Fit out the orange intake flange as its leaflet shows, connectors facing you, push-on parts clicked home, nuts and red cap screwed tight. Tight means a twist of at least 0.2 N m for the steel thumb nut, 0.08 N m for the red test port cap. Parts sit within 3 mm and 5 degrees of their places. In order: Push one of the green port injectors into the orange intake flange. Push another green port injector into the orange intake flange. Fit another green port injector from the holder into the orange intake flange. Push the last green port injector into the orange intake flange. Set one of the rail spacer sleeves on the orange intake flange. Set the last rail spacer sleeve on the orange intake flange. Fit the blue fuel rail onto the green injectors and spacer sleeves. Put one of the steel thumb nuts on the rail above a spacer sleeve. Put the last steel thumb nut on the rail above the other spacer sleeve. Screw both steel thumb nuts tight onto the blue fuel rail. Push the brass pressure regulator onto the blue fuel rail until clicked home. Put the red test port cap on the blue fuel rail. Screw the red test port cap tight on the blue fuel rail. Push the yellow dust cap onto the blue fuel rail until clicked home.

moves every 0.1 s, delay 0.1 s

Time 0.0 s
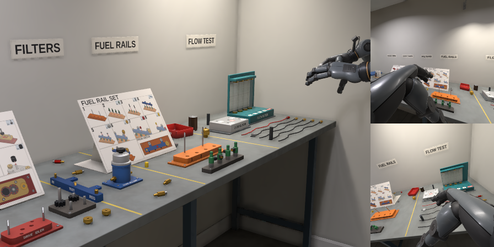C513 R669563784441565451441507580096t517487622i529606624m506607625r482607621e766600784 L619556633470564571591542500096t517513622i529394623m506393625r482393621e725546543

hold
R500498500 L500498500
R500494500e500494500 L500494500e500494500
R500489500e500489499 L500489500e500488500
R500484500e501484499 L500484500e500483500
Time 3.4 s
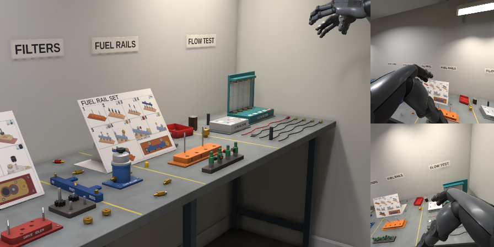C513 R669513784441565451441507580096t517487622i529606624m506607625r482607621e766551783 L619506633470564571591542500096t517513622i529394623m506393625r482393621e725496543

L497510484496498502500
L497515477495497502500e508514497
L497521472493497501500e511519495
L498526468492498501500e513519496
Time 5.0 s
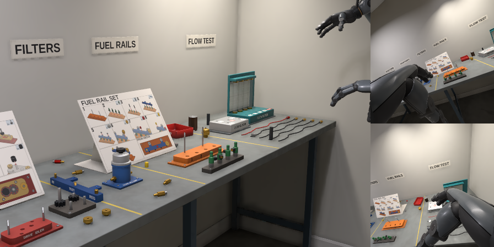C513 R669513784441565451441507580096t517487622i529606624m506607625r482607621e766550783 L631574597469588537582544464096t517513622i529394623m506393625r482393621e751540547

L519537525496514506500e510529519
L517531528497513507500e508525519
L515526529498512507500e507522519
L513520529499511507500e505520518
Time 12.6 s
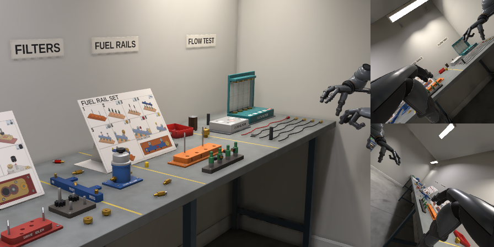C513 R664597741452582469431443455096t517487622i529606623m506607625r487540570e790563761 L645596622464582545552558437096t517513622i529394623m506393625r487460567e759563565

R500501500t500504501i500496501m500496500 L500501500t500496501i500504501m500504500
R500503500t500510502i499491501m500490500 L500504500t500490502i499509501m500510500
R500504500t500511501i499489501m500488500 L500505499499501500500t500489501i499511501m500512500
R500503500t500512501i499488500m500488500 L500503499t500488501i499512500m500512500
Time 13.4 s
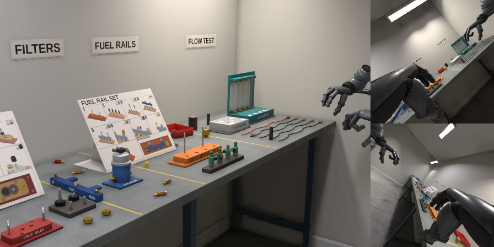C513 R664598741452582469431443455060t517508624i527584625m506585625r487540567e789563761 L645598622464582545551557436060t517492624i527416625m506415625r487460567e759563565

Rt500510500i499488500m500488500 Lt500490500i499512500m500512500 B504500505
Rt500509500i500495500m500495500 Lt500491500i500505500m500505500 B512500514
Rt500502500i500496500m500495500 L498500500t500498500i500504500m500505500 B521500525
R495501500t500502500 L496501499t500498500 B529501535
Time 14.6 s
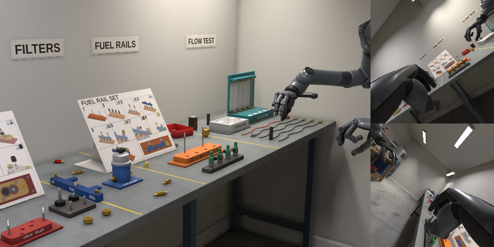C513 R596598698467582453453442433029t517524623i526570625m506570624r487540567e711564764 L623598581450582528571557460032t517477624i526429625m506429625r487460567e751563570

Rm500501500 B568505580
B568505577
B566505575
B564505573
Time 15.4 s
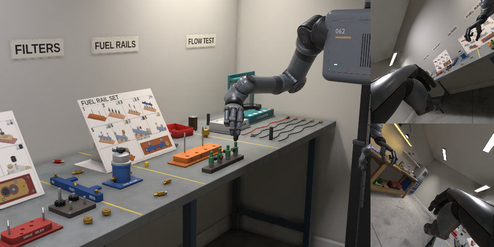C513 R542598618491582443487443419032t517523623i526571625m506571625r487541567e615564727 L618598525443582503582557496032t516478624i526429625m506429625r487460567e738563572

R502499502 B536502541
L501499502 B528502531
R501499502 B520501521
B512501512
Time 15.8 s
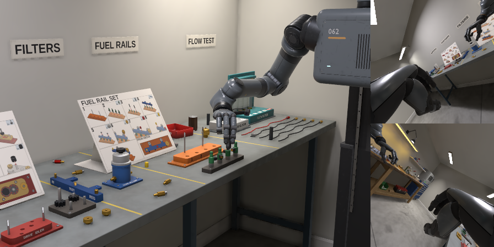C513 R535598594498582443497443418032t517523623i526571625m506571625r487541567e592564709 L621598510443582497582557505032t516478624i526429625m506429625r487460567e734563571

R501499504 L500498502
B501501497
B501501491
B503501483
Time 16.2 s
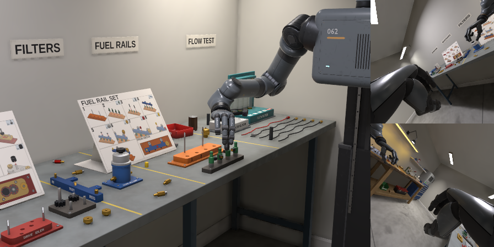C513 R533598593498582442497442418032t517523623i526571625m506571625r487541567e589563706 L620598509443582496582557505032t516478624i526429625m506429625r487460567e733563569

B505501475
B506501466
R499500500 B507501459
B508501452
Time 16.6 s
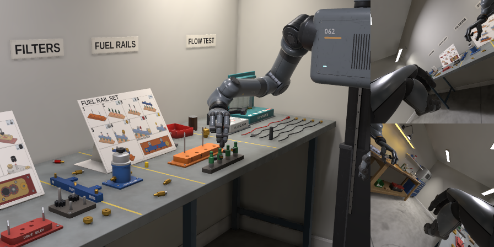C513 R529598601493582443491443419032t517523623i526571625m506571625r487541567e593563709 L609598510443582501582557499032t516478624i526429625m506429625r487460567e727563563

L500500502 B510501446
R500500501500501500500 L499500501 B511500440
B512500434
B512500428
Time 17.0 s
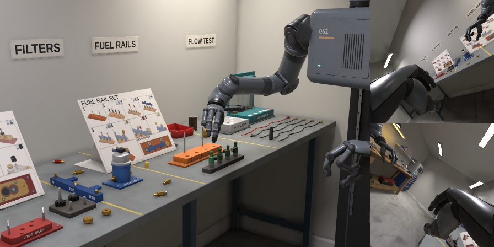C513 R524598618484582445478443421032t517523623i526571625m506571625r487541567e603563714 L588598516444582510581557486032t516478624i526429625m506429625r487460567e714563550

B513500423
B514500419
B515500416
L499500500 B515499412
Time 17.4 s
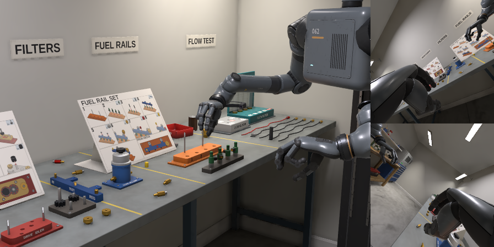C513 R520598642473582449461442428032t517523623i526571625m506571625r487541567e618563719 L561598528447582522576557469032t516478624i526429625m506429625r487460567e692563535

B515499409
B516499409
B516499410
B516499409
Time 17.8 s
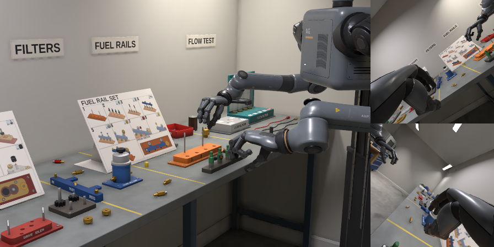C513 R523598670461582458445442440032t517523623i526571625m506571625r487541567e637563720 L534598550454582534566557451032t516478624i526429625m506429625r487460567e663563523

B516499409
B516499410
B515499412
B515499415
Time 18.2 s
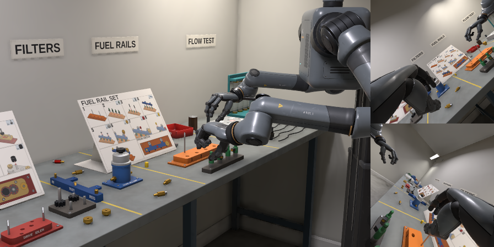C513 R532598697451582469431443456032t517523623i526571625m506571625r487541567e655563717 L513598578464582545551557436032t516478624i526429625m506429625r487460567e631563520

B515499419
B514499423
B513499427
B512499433
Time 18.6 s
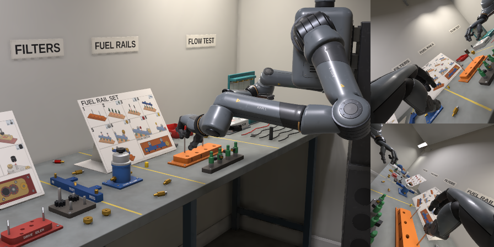C513 R547598718446582481423443473032t517523623i526571625m506571625r487541567e671563709 L501598607475582551536557426032t516478624i526429625m506429625r487460567e602563524

B511499439
B510499445
L501500499 B509500451
B508500458
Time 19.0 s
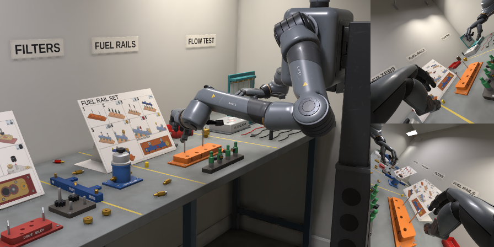C513 R561598732443582491419442486032t517523623i526571625m506571625r487541567e682563701 L496598630485582555522557421032t516478624i526429625m506429625r487460567e580563531

B506500466
R499500499 B505500473
L500499499 B504500481
B503500488
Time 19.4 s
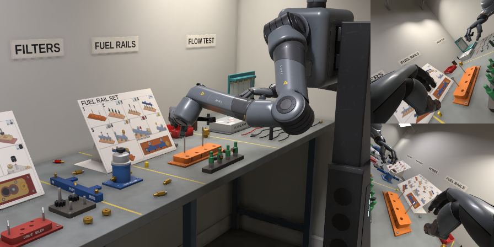C513 R570598739443582497418442495032t517523623i526571625m506571625r487541567e688563695 L495598644490582556514557419032t516478624i526429625m506429625r487460567e567563539

R500500500500499500500 L500500499
hold
R500499500
hold
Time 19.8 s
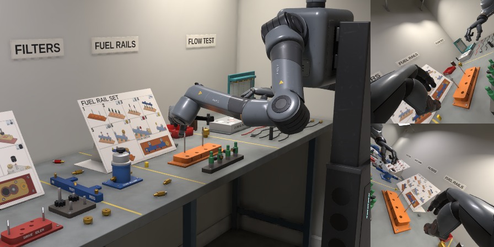C513 R571598740443582497418442495032t517523623i526571625m506571625r487541567e689563695 L495598645491582556513557419032t516478624i526429625m506429625r487460567e566563539

hold
hold
hold
hold
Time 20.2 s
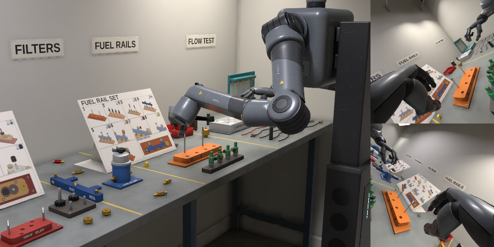C513 R570598740443582497418442495032t517523623i526571625m506571625r487541567e689563695 L495598645491582556513557419032t516478624i526429625m506429625r487460567e566563539

hold
R498500496500496499500t500496500i500504500m500504500
R496501493500492498500
R494502490501488496500
R492503487501485495500
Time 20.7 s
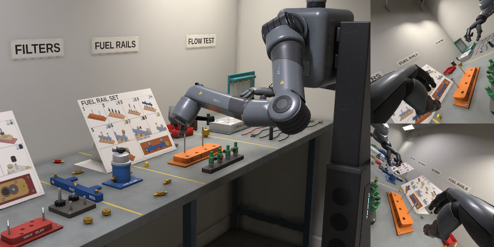C513 R569598737445583492418444488038t517520623i526574625m506574625r487541567e688563697 L495598645491582556513557419032t516478624i526429625m506429625r487460567e566563539

R491503485501484495500
R491503484501483495500
R491503484502483495500
R491502484503483495500
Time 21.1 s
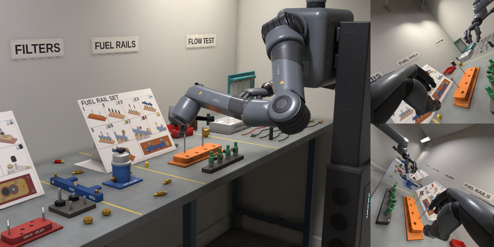C513 R566600730454587481420451466039t516519623i526575625m506575625r487541567e683563708 L495598645491582556513557419032t516478624i526429625m506429625r487460567e566563539

R491502484503483495500
R491502484503483496500
R490503484503483496500
R490503484503483496500
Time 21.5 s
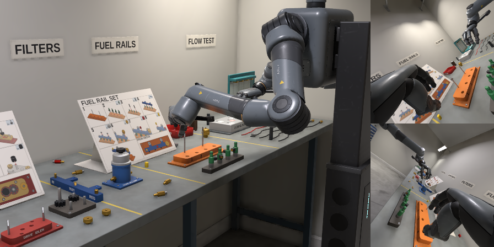C513 R562601723466591474429458444039t516519623i526575625m506575625r487541567e676562718 L495598645491582556513557419032t516478624i526429625m506429625r487460567e566563539

R491502483503484496500
R491502483504484496500
R491503483504483496500
R491503483504483497500
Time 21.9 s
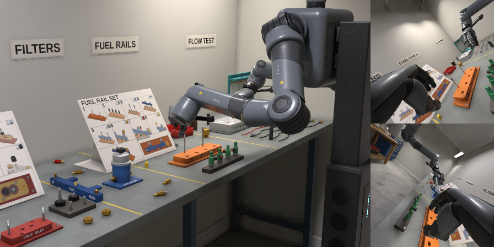C513 R558602716479594472443465426039t516519623i526575625m506575625r487541567e665562726 L495598645491582556513557419032t516478624i526429625m506429625r487460567e566563539

R491502483504483498500
R491502483505483498500
R491503483505483498500
R491503483505483498500
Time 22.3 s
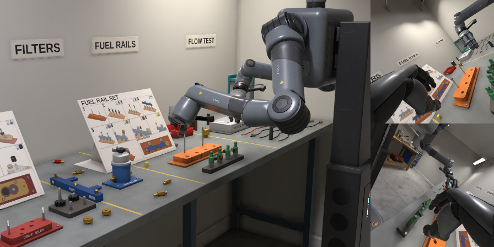C513 R555604709489596474464472411039t516519623i526575625m506575625r487541567e653563731 L495598645491582556513557419032t516478624i526429625m506429625r487460567e566563539

R491502482505483498500
R491502482505484498500
R491503483505484499500
R491503482505483500500
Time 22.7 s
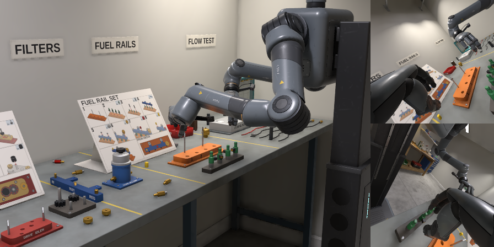C513 R551605701498598480487480403039t516519623i526575625m506575625r487541567e640563734 L495598645491582556513557419032t516478624i526429625m506429625r487460567e566563539

R491503482505483500500
R492503482505483500500
R493505483505483500500
R493507485506483501500
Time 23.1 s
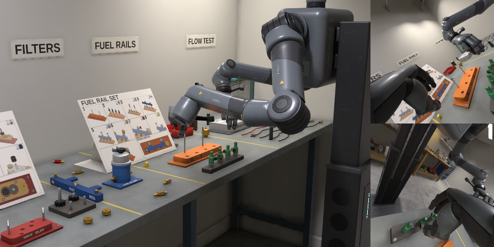C513 R547607694502599487513487402039t516519623i526575625m506575625r487541567e627562734 L495598645491582556513557419032t516478624i526429625m506429625r487460567e566563539

R493511487505483502500
R495515488505484502500
R496519491505484502500
R497520493504485502500
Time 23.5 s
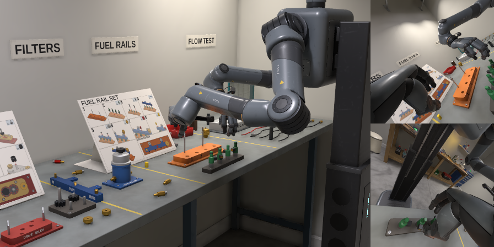C513 R544614688502600497541496409039t516519623i526575625m506575625r487541567e614562731 L495598645491582556513557419032t516478624i526429625m506429625r487460567e566563539

R499517495503489501500
R499511498502493501500
R500507499501496501500
R500503499501498501500
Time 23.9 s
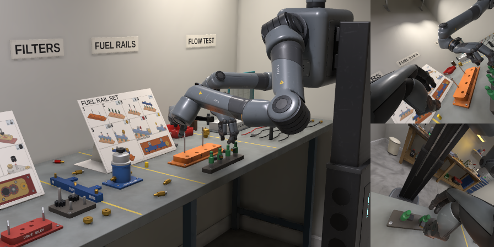C513 R543619687501600500552499414039t516519623i526575625m506575625r487541567e611562729 L495598645491582556513557419032t516478624i526429625m506429625r487460567e566563539

hold
hold
R501507499500498500500
R501515498500497499500
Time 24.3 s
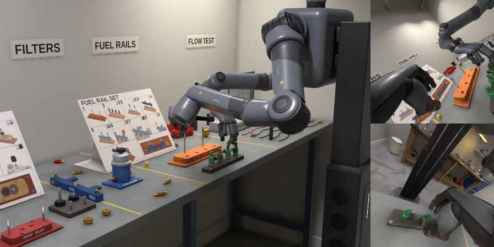C513 R543620687500600500553500415039t516519623i526575625m506575625r487541567e610562729 L495598645491582556513557419032t516478624i526429625m506429625r487460567e566563539

R501518498500497499500
R500517499500498500500t500503500i500497500m500497500
R500515500t500505500i500495500m500495500
R501512500m500495500
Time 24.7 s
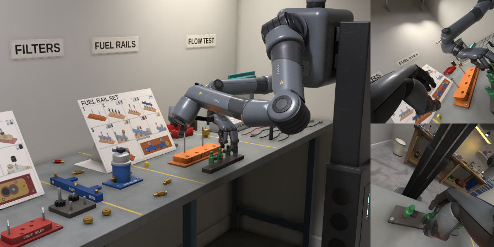C513 R544627686501600500556499417037t517520623i526573625m506574625r487541567e609563727 L495598645491582556513557419032t516478624i526429625m506429625r487460567e566563539

R501507500t500504500i500495500m500495500
Rt500503500i500495500m500495500
Rt500503500i500495500m500495500
R500500500t500498500i500495500m500500499
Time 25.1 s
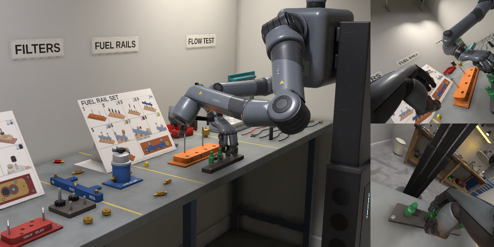C513 R544630686501600500556499417027t517524623i525568625m506568625r487541567e609564726 L495598645491582556513557419032t516478624i526429625m506429625r487460567e566563539

Rt502517496i499492498m500492497r500500499
Rt504536486i499484494m500484493r500500497
Rt505540483i499483493m500482492
Rt504533487i499484495m500484494r500500497
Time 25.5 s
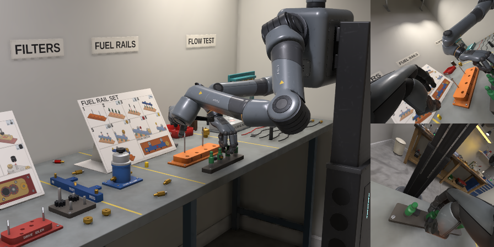C513 R544630686501600500556499417023t517526623i525565624m506567624r487541565e609564726 L495598645491582556513557419032t516478624i526429625m506429625r487460567e566563539

R500498500t504533487i499483494m500482493r500500497
R500491500500501500500r500500497
R500483500500503500500r500500497
R500480501500509500500
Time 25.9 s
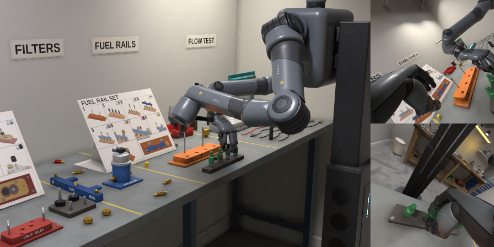C513 R544627686501600500555500417023t517527623i525566624m506567625r487541561e609564726 L495598645491582556513557419032t516478624i526429625m506429625r487460567e566563539

R499481501500514500500r500501497
R498487503500516500500
R497492504499518500500t504535485i498481493m500481491r500501498
R496497505499518500500t505539482i498479492m500478490r500501498
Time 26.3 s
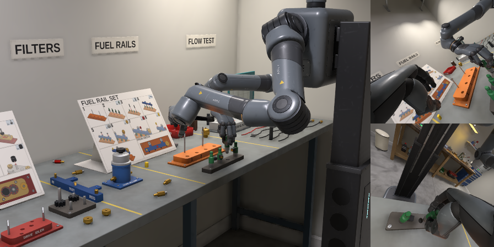C513 R543620687501600500537500407023t517527623i525566624m506567625r487542558e613563729 L495598645491582556513557419032t516478624i526429625m506429625r487460567e566563539

R495499505500518501500t506543479i498477491m500476489
R495500505500518501500t507545477i498476490m500475488r500501499
R496500506500518500500
R496500506500518500500
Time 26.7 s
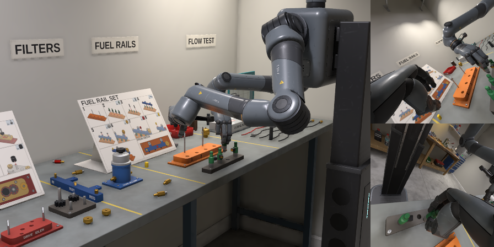C513 R541620689501600500510500400022t516528623i525565624m506567625r486543556e620565729 L495598645491582556513557419032t516478624i526429625m506429625r487460567e566563539

R495500506500518501500
R496499505500518501500
R496500505500518500500
R495500505500518500500
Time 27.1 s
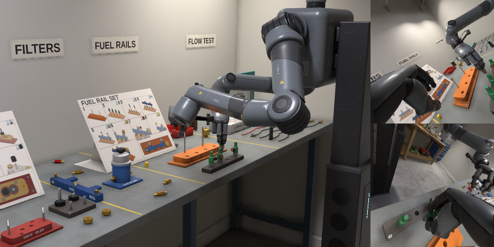C513 R539620692501600500482500402022t516528623i525565624m506567625r486543556e626567729 L495598645491582556513557419032t516478624i526429625m506429625r487460567e566563539

R496500505500518500500
R496499505500517501500
R496499506500517501500
R496500506500518500500
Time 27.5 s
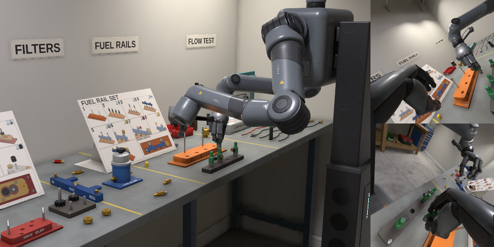C513 R537620694501600500456501410022t516528623i525565624m506567625r486543556e631569727 L495598645491582556513557419032t516478624i526429625m506429625r487460567e566563539

R496500505500518500500
R495500505500518501500
R495500505500518501500
R496500505500518501500
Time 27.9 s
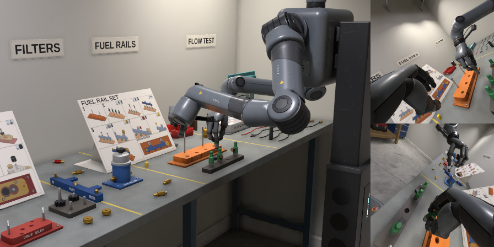C513 R535620697501600500433501426022t516528623i525565624m506567625r486543556e636571724 L495598645491582556513557419032t516478624i526429625m506429625r487460567e566563539

R496500505500518500500
R496500505500518500500
R495499505500518501500
R496500505500518501500
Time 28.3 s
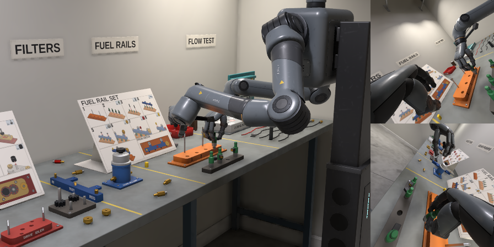C513 R533620699501600500415501447022t516528623i525565624m506567625r486543556e639574720 L495598645491582556513557419032t516478624i526429625m506429625r487460567e566563539

R496500505500517500500
R495499505500517500500
R495500505500518500500
R496500505501518500500
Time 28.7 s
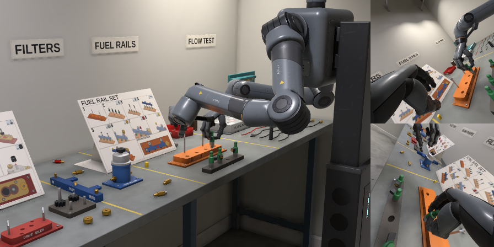C513 R531620701501600499404501472022t516528623i525565624m506567625r486543556e641578714 L495598645491582556513557419032t516478624i526429625m506429625r487460567e566563539

R496500505501518500500
R495500505500518501500
R496500505500518501500
R496499505500518500500
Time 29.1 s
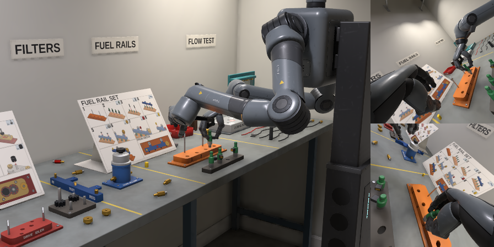C513 R529620704501600499400501500022t516528623i525565624m506567625r486543556e641581706 L495598645491582556513557419032t516478624i526429625m506429625r487460567e566563539

R495500505500518500500
R495500506501518500500
R496500506501518500500
R496500505500517500500e493502491
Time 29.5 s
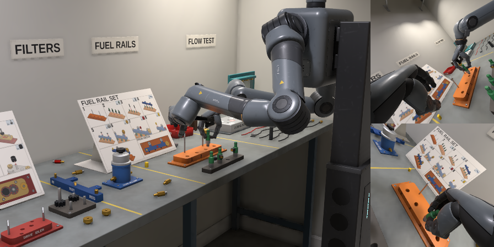C513 R527620707501600500404501528022t516528623i525565624m506567625r486543556e638584697 L495598645491582556513557419032t516478624i526429625m506429625r487460567e566563539

R495499505500517501500e492500500
R495500505500517500500t509544477i498476490m500475487e492499504
R496501504500516500500e492498506
R497503503500512500500e494498506
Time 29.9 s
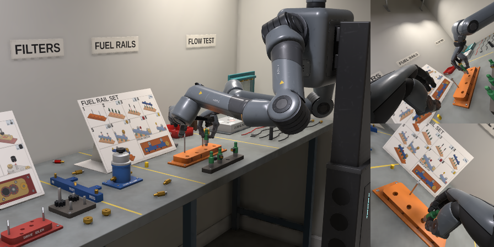C513 R525620709501600499414501552022t517528623i525565624m506567625r486543556e635584696 L495598645491582556513557419032t516478624i526429625m506429625r487460567e566563539

R499504502501508500500
R500503501501504500500t506542479i498477491m500476488e498500502
R500502500500502500500t504536485i498480493m500479491r500500499
Rt504532487i499482494m500482492
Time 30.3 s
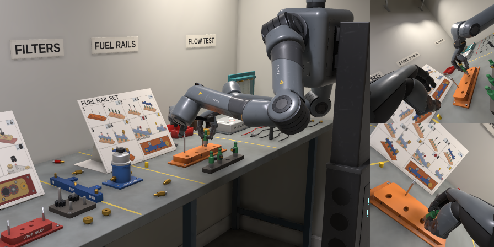C513 R525622710501600500421501561022t518528623i525565624m506567625r486543556e633584697 L495598645491582556513557419032t516478624i526429625m506429625r487460567e566563539

R500500500
hold
hold
R500502499500497500500
R501504499501495499500
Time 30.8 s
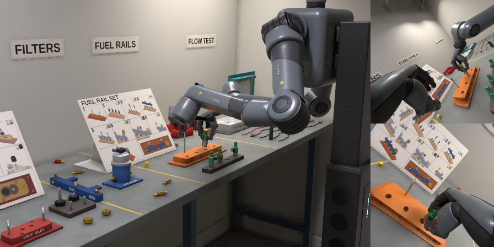C513 R525622709501600500420501561022t518527623i525566625m506567625r486543555e632584697 L495598645491582556513557419032t516478624i526429625m506429625r487460567e566563539

R501505500501495499500
R501505500501495499500t503532487r500500501
R500506499
R500507499
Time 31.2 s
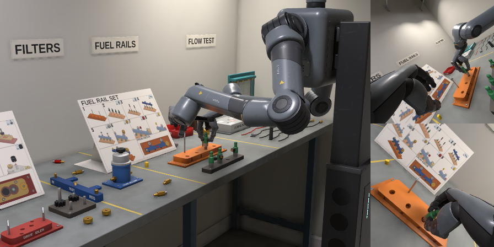C513 R525624709503600502416501554022t518527623i525566625m506567625r486543556e633583699 L495598645491582556513557419032t516478624i526429625m506429625r487460567e566563539

R500509500
R500511500
R500511500
R501513500t503535485i499481493m500481491
